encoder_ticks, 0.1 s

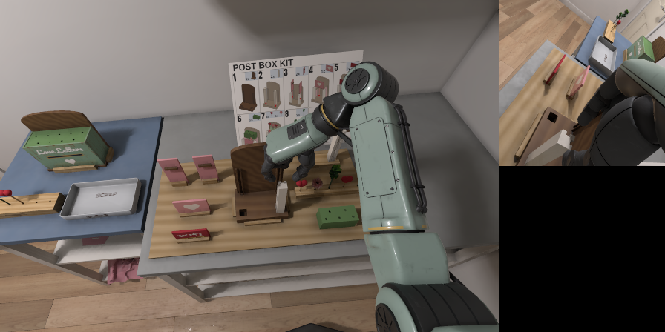R joints 15 18 91 40 -105 -78, 574 -3 1004, 0 2 -100, 26 96 2, 21, tips 19 28 148, 20 85 150, 8 52 87, -13 48 79. Torso joints 815. Base. Camera 283 143 1506, 56 -12 -82, -28 -96 -5
2222,2255,3085,2499,850,1164,21,19,28,148,20,85,150,8,52,87,-13,48,79,815,0,0,2048

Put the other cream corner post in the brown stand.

2236,2242,3164,2493,861,1243,21,19,28,148,20,85,150,8,52,89,-13,49,80,815,0,0,2048
